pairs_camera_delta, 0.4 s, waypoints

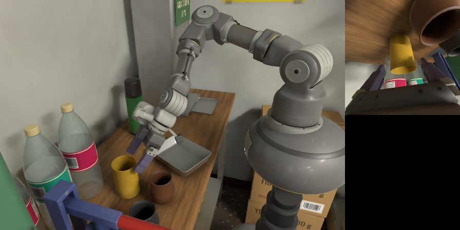R -122 143 807, -56 81 19, 36 44 -82, 94. Camera 639, -4 -87 -49

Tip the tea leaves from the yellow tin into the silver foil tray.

position x=-39 y=+56 z=+13 rotation rx=+0.0 ry=-0.7 rz=-0.3
